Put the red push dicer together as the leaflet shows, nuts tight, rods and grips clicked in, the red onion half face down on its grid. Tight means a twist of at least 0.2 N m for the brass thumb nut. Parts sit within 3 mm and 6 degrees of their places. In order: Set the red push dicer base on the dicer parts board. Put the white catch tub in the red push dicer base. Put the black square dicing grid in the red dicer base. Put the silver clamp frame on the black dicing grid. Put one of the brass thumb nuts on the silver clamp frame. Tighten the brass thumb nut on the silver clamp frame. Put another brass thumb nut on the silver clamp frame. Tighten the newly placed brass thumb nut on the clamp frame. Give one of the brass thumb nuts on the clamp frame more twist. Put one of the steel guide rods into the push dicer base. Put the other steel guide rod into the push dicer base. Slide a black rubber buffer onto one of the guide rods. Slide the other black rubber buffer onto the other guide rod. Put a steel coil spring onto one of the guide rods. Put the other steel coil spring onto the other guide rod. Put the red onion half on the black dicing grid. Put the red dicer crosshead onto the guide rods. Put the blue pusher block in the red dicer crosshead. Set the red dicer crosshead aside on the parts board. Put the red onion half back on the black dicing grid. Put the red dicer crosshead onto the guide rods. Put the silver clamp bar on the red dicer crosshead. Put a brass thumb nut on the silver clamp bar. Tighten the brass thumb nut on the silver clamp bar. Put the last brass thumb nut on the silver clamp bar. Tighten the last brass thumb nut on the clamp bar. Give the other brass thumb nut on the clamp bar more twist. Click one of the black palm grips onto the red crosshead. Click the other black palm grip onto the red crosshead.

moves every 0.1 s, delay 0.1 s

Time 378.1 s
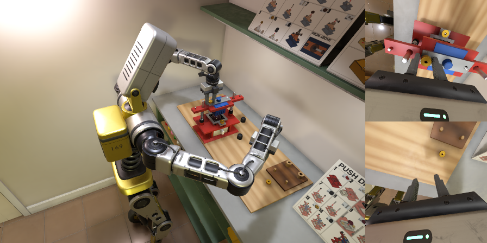C541 R588703419500600500580500440040e545658361 L540688506499600500591500541032e479633544

L500500500500524500500
L500500500500540500500
L500500500500552500500e500503501
L500500500500558500500
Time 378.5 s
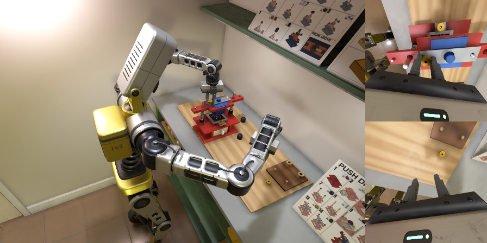C541 R588703419500600500580500440040e545658361 L540688506500600500599500488023e479635544

L500500500500559500500
L500500500500559500500
L500500500500559500500e500503501
L500500500500559501500
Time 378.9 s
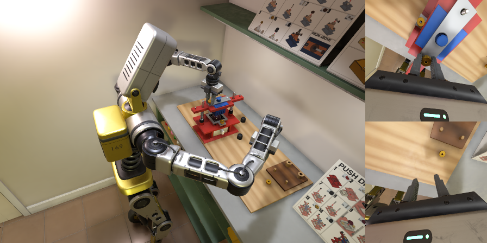C541 R588703419500600500580500440040e545658361 L540688506500600501554500416023e480637545

L500500500500559501500
L499500500500560501500
L499500500499560500500e500503501
L499500500500559501500
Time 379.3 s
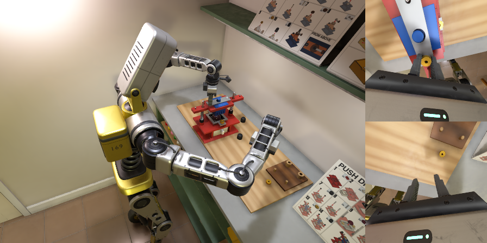C541 R588703419500600500580500440040e545658361 L540688506500600500469500405023e480640545

L500500500500559501500
L500500500500560501500
L500501500500560500500e500501500
L500501500500559500500
